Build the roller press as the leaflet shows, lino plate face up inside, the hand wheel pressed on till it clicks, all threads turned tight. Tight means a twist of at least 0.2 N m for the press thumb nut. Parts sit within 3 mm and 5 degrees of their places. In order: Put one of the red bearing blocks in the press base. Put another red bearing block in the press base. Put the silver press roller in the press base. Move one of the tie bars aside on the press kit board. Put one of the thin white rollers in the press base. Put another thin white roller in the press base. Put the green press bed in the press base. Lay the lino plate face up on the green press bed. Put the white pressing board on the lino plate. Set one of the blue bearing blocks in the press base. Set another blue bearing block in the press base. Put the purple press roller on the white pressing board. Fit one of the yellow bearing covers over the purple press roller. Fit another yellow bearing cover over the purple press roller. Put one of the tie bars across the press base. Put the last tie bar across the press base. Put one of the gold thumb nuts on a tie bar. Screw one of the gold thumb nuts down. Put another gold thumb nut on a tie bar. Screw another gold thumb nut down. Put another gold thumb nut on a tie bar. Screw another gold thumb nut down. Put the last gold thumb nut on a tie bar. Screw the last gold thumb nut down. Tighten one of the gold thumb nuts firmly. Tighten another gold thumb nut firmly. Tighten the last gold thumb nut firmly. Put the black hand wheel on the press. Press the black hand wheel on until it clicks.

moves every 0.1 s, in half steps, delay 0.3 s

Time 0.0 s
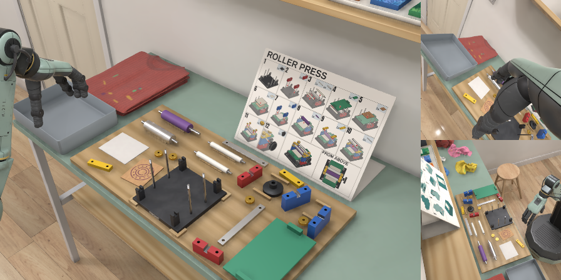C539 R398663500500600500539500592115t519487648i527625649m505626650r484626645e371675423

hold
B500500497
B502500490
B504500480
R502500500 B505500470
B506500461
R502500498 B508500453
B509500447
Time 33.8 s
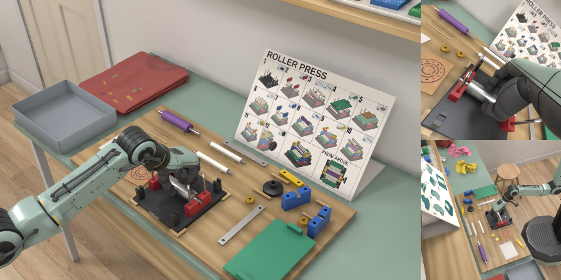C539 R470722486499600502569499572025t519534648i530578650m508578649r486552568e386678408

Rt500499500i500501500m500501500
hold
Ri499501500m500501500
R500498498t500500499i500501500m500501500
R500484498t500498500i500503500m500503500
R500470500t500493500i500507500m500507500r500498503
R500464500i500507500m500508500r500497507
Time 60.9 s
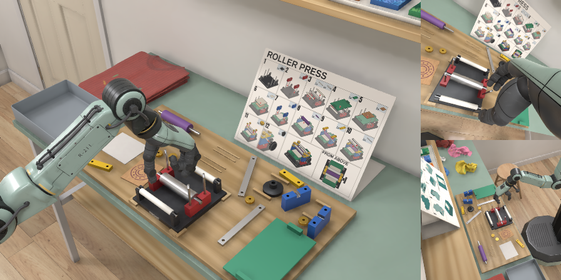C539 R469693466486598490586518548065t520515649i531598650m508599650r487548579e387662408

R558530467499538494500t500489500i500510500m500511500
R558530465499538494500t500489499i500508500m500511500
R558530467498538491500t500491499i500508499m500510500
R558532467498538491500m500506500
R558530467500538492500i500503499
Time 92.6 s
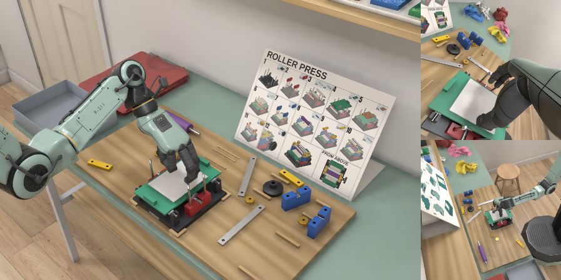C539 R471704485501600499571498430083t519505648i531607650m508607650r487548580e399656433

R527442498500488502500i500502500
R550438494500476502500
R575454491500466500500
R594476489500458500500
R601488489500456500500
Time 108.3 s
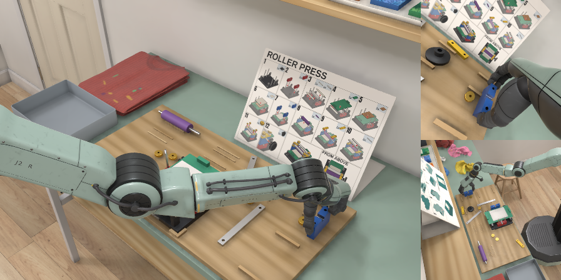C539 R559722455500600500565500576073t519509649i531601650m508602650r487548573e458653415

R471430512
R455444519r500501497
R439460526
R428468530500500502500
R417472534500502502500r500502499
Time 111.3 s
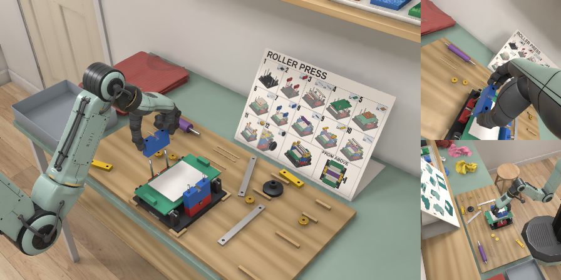C539 R457688498501600500569499572073t520509649i531601650m508601649r487552567e398689425

R500516500
R500514500
R500512500
R500512500
R500512500
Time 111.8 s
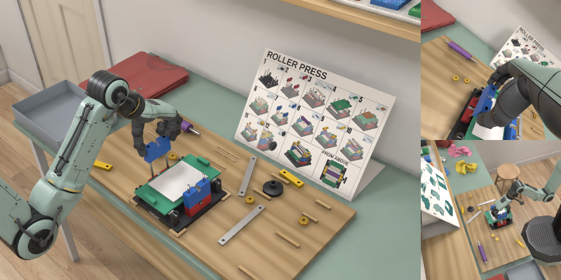C539 R458694498499600501570500571073t520509649i531601650m508601649r487552567e396689422

R498512500
hold
R500508500
hold
hold
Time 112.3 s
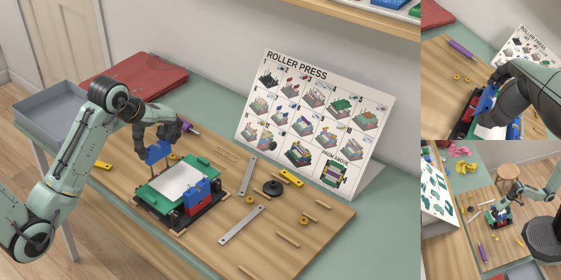C539 R458696498499600501570500571073t520509649i531601650m508601649r487552567e395690421

hold
hold
R500514498
R500530498
R500538498
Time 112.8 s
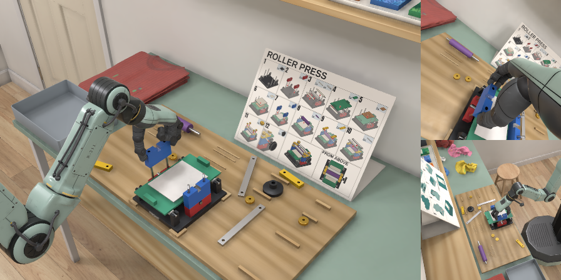C539 R458697498499600501570500571073t520509649i531601650m508601649r487552567e395690421

R500538500
R498536500
R498530500
R500522498t499511500m500495500
R500514498
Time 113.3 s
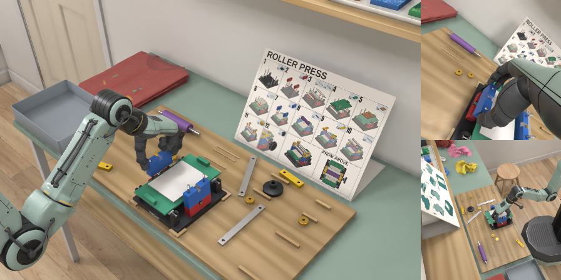C539 R458706498499600500570501571073t520509649i531601650m508601649r487552567e392691417

R500506500
hold
hold
R500500500t500508500i500496500m500496500
R500502500t500503500i500499500m500499500
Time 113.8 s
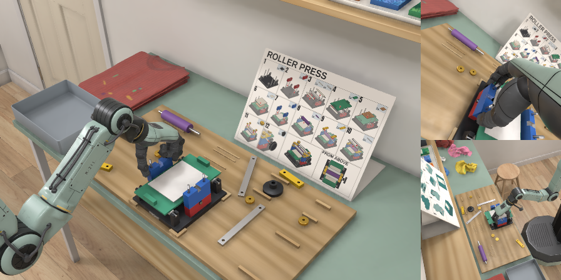C539 R458711498499600501570500571073t519509649i531601650m508601650r487552567e390692415

Rt500499500i500501500m500501500
R500498500
R500488500t500499500i500501500m500501500
R500472500t500499500i500501500m500501500
R500458500t500497500i500503500m500503500
R500452498t500494500i500507500m500507500r500498504
R500458500t500496500m500506500r500497507
R500468500i499504500r500497508
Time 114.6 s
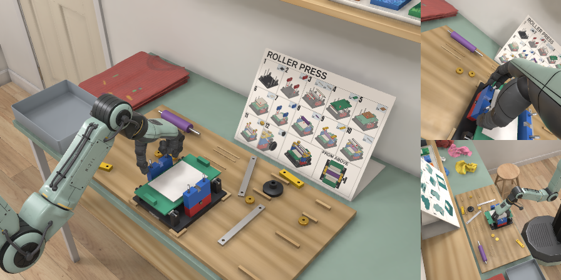C539 R458707498499600501570500571078t519507649i531603650m508603650r487552567e391691416

R500482500500498502500r500499507
Rr500499505
R500500500500500500500r500500504
hold
R500496502t501501500i500499500m500498500
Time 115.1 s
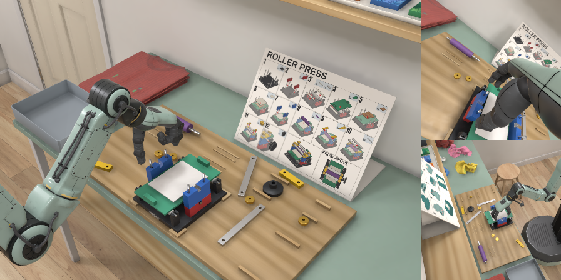C539 R458698498499600501570500572089t519502649i531610650m508610650r487549577e394690420

R500482510t501504500i500495500m500495500
R501470523t500508500i500492500m500492500
R505486554t500510500i500490500m500490500
R508510586t500511500i500489500m500489500
R508528598t500510500i500489500m500489500
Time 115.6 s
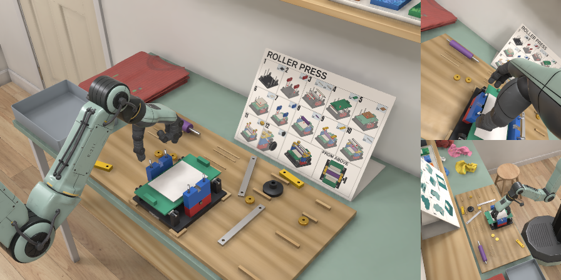C539 R458696500499600501570500572083t520504649i530607650m508606650r487549580e395690421

R508538600500500498500t500510500i500489500m500494500
R508542600t500509500i500495500m500495500
R508540598t500502500i500496500m500496500
R508540598t500503500
R508542600t500502499i500497499
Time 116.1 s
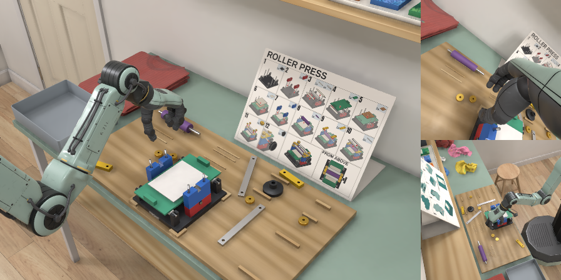C539 R460701523499600500570501572051t520520649i530590650m508592650r487549580e401685434

R506542597t501512498i500494499m500495498r500500497
R507540593503500497500t499500500i501500500m500499500r500499500
R506536587t500498501i500502501r500500501
R507534581m500502501
R506530571502500498500
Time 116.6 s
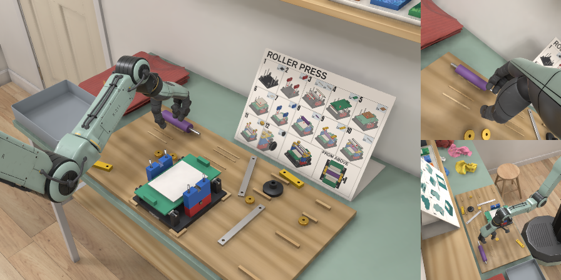C539 R463713552499600499570501572036t520529648i531584649m508585649r487549578e406675454

R503524554m500501500
R503514535
hold
R500500502
hold
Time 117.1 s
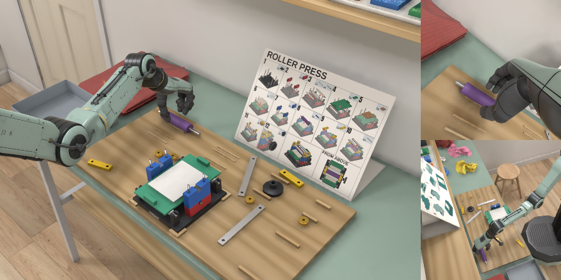C539 R464721569500600499570501572044t520525649i530587650m508588650r487549580e409663467

hold
hold
hold
R502500500
hold
R502500500
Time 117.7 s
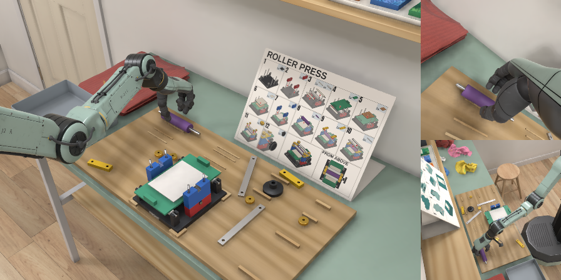C539 R464721570500600500570500572044t520525649i530587650m508588650r487549580e409663467

hold
hold
R500518498
R498534498
R498536498
R500526500
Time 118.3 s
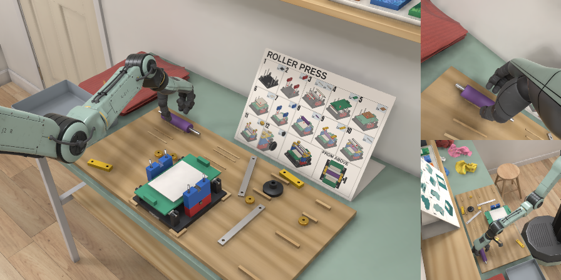C539 R464722570500600500570500572044t520525649i530587650m508588650r487549580e410663467

R500514498
hold
hold
hold
hold
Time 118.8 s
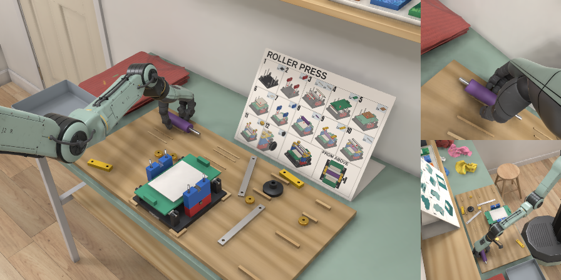C539 R464728569500600500570500572044t520525649i530587650m508588650r487549580e410663467

Rt500503500i500497500m500498500
Rt500506500i500494500m500495500
Rt500506500i500494500m500495500
Rt500505500i500494500m500495500
Rt500505500i500494500m500495500
Rt500505500i500497500m500495500
Rt499500500i500499500m500495500
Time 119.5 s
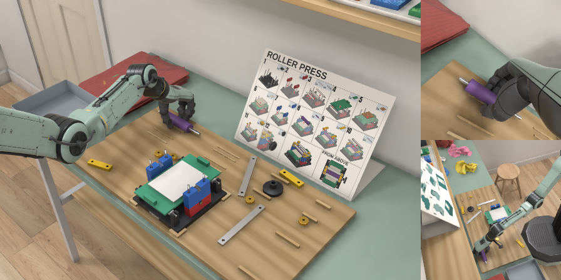C539 R464728569500600500570500572034t520530649i530582650m508584650r487549580e410663467

Rt501513497i499492498m500495498r500500498
Rt502526491i498485495m500489495r500500496
Rt504536486i498480493m499484493
Rr500500496
Ri497480493m499484493r500500497
R500496500r500500497
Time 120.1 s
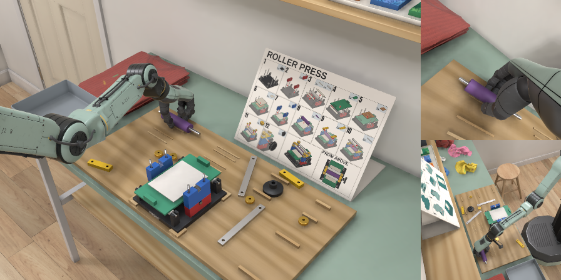C539 R464728569500600500570500572026t520533649i531579650m508579650r487549578e410663467

R500482500r500501497
R501466494
R504456472r500501497
R503452446
R506452426r500501497
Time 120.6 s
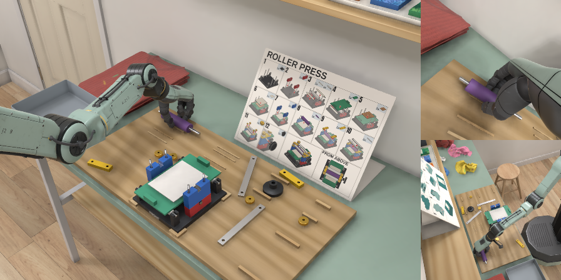C539 R464727569500600500570500572025t520534648i530578650m508579650r487549573e409664467

R508456414
R509460410
R509458408r500501499
R508458406
R510458404
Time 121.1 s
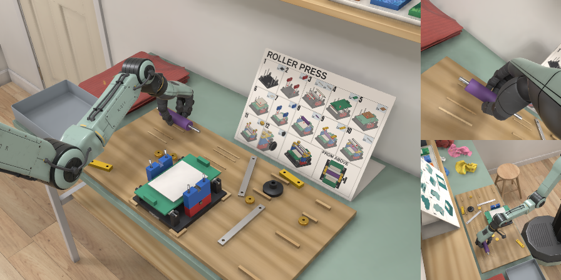C539 R465715554500600501570499572025t520535648i530578650m508579650r487551568e407674454

R510458406
R510458406
R508460406
R508458406
R510458406
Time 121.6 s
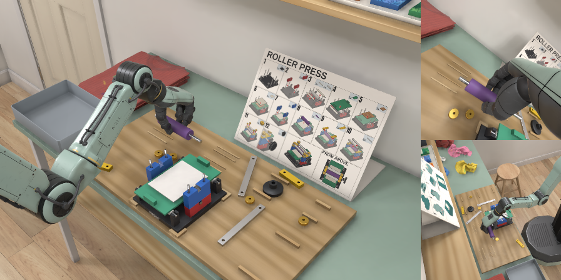C539 R467704529501600501570499572025t520535648i530578650m508579650r487552568e404683439

R510458406
R510464404
R510474406
R506512424
R505552448
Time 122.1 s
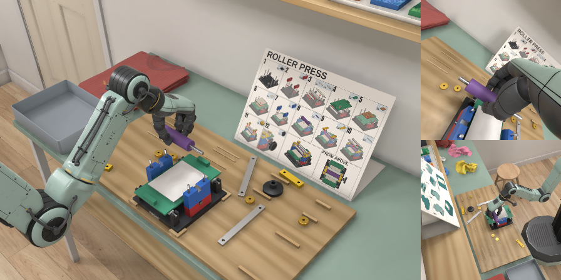C539 R469693503500600501570499572025t520535648i530578650m508579650r487552568e403687427

R504564472
R502550492
R500528500
R498510500
hold
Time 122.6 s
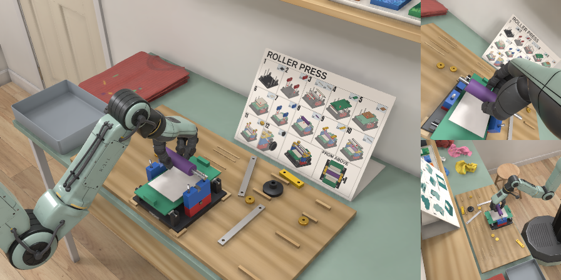C539 R471699486500600501570500572025t520535648i530578650m508579650r487552568e397690416

hold
hold
hold
hold
R500496500
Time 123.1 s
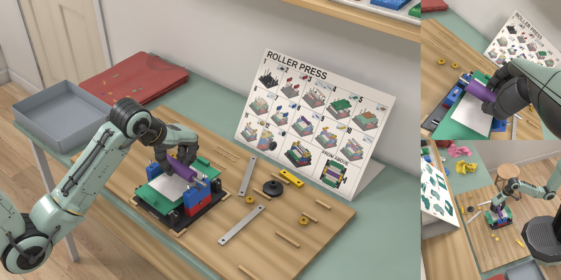C539 R471703486500600500570500572025t520534648i530578650m508579650r487552568e395691415

hold
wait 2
R498508498
R499518496502498500500
R498520498
R500514500
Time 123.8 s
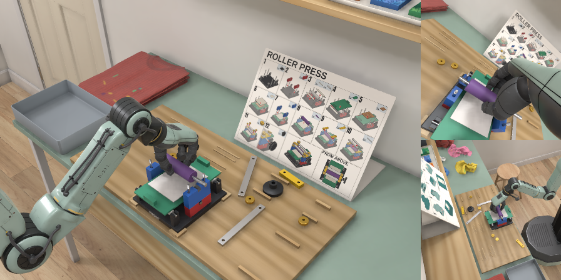C539 R471703486500600500570500572025t520535648i530578650m508579650r487552568e395691415

R498514500
R500514500
R500512500
R500510500
R498506500
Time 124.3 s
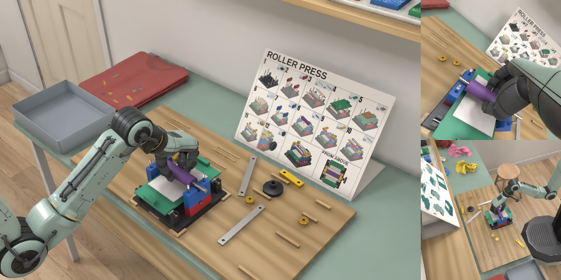C539 R470709485500600501569500572025t520534648i530578650m508579649r487552568e393691413

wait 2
R500500500t502526491i499485495m499487495
Rt501509498i500495499m500496499
R500502498t500499500i500501500m500501500
hold
Ri499501500m500501500
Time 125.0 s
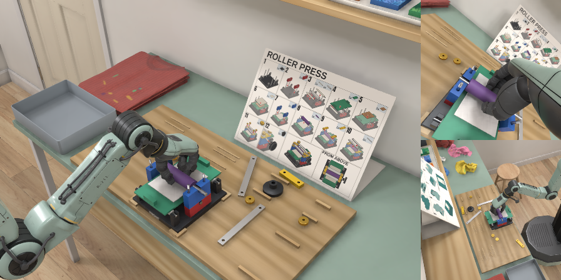C539 R470711485500600501569499572025t520534648i531578650m508579649r487552568e392692412

R500498500t500500499
R500480500t500498500i500503500m500503500
R500458500t500493500i500506500m500507500r500499503
R498432502500498500500t500489500i500509499m500510499r500499506
R491420504500492502500t500489500i500510499m500511500r500499506
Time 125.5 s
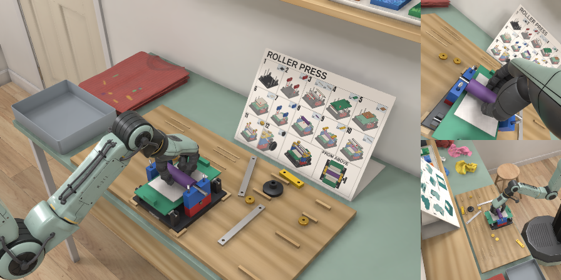C539 R470710485500600501569500572030t520532648i530581651m508581650r487552568e392692412

R474434517500476502500t499490500i501510500m500510500r500499507
R455460527500460500500t499490500i501510500m500510500r500499506
R444492533500450500500t500490500i500510500m500510500r500498505
R440516534500448500500t500489500i500510500m500511500
R440528534500448502500t500490500i500510500m500510500
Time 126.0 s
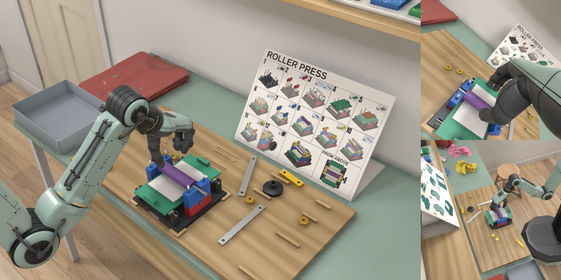C539 R466694488500600501559499580058t519518648i531595650m508596650r487550576e399690418

R440530534500446502500t500493500m500506500
R442530535500446500500m500502500
R440530534502446500500
R440530534502446502500
R440530534500446502500
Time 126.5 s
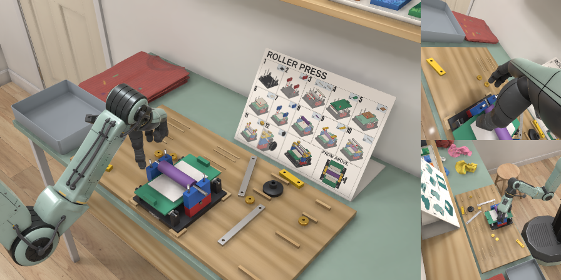C539 R450698497500600500514500599087t519504648i531609650m508610650r487548580e398690419

R439530536500448502500
R439528536502448502500
R440528534502446500500
R440528534500446500500
R440530534500448502500
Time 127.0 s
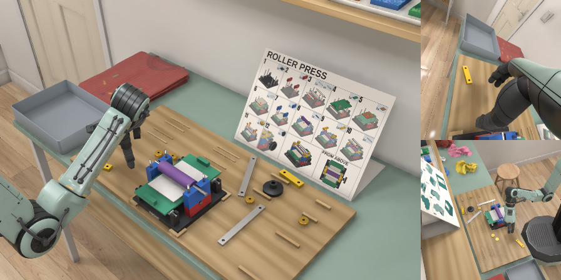C539 R432707508500600500459500591088t519503648i531609650m508610650r487548580e398688424

R442528535502448502500
R442530535502448500500
R446532532500452500500
R459534522500466500500
R474532515502480500500
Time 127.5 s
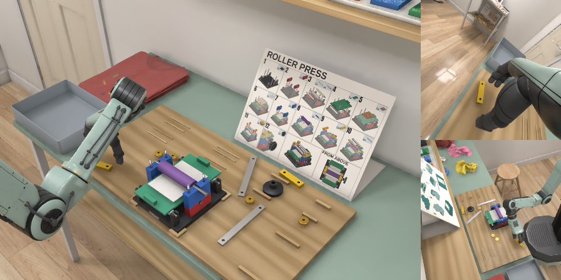C539 R417714516500600500423500564088t519503648i531609650m508610650r487548580e399686432

R489520506502490500500
R498506502
hold
hold
R500518500
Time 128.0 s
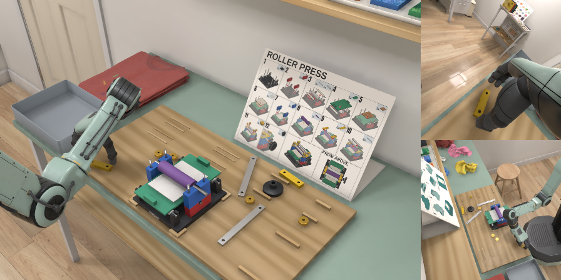C539 R409722521500600500410500544088t519503648i531609650m508610650r487548580e399684439

R502534498
R502534498
R500526500
R500514500500500500500
hold
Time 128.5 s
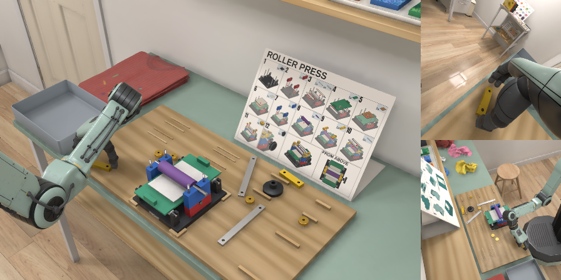C539 R410726521500600500410500544088t519503648i531609650m508610650r487548580e399684438

hold
R500502500
Rt500503500i500498500m500498500
Rt500506500i500495500m500495500
Rt500506500i500495500
Rt500506500i500495500m500495500
Rt500505500i500495500m500495500
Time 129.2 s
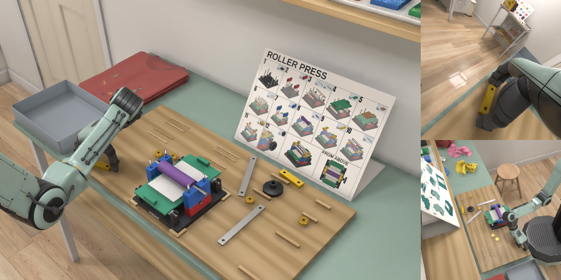C539 R410729521500600501410500544086t519504648i531608650m508610649r487548580e398684438

Rt500505500i500495500m500495500
Rt500500501i499500500m500495500
Rt500501500i500499500m500500501
Rt500506500i500497500m500499500r500500499
Rt501510500i500495500m500497500r500500497
Rt501512500i499494500m500496500r500500496
hold
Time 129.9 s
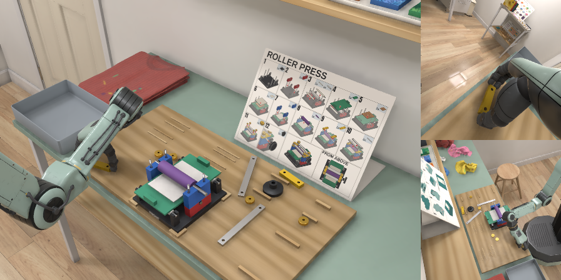C539 R410729521500600500410500544076t519508649i531603650m508603650r487548580e398684438

R498498500m500495500r500500497
R500484498500502500500i500494500r500500497
R505468497500506500500r500500497
R520458492500520500500r500501497
R534458485500538500500r500501497
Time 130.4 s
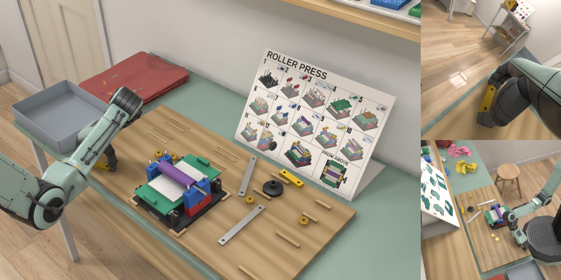C539 R409728521500600500410500544074t519510649i531603650m508603650r487548575e398684438

R543462479500548500500
R545466479500552500500r500501497
R545468479500552500500
R547470479500552500500
R548470477500552500500r500502499
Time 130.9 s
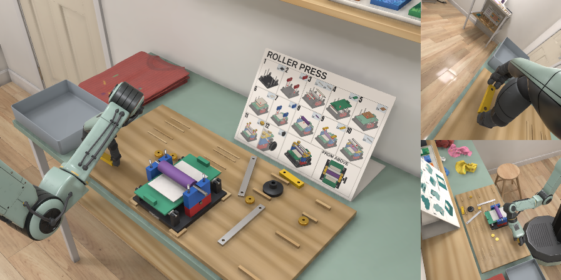C539 R417718517500600500428500569073t519510649i531602650m508603650r487549570e398686432

R546470477500554500500
R546468477498554500500
R546468477498552500500
R547468479500552498500
R547470479500552498500
